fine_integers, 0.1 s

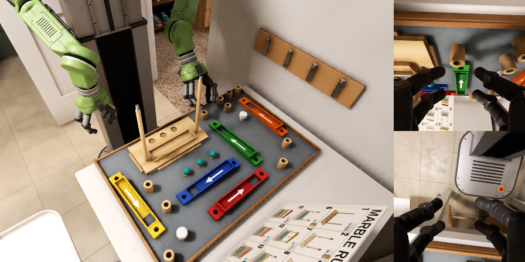R 133 -189 817, -9 -2 -100, -16 99 0, 44, tips 18 -30 147, 18 29 147, -18 30 147, -18 -30 147. L 283 149 843, 64 0 -77, 0 100 0, 39, tips 18 28 147, 18 -27 147, -18 -27 147, -18 28 147. Base. Camera 751 -304 1446, -48 44 -76, 62 78 6
13253,-18902,81735,2464,-30395,135,4350,1842,-3000,14687,1842,2950,14682,-1842,2950,14682,-1842,-2952,14681,28345,14873,84285,-60,24464,8,3919,1842,2782,14677,1842,-2737,14671,-1842,-2738,14675,-1842,2757,14681,0,0,0

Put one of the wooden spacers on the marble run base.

13296,-18860,81742,2460,-30380,133,4418,1842,-3042,14715,1842,2986,14689,-1842,2986,14689,-1842,-2988,14687,28777,14880,83878,-58,24481,7,3962,1842,2787,14661,1842,-2738,14677,-1842,-2749,14665,-1842,2771,14692,12,2,0
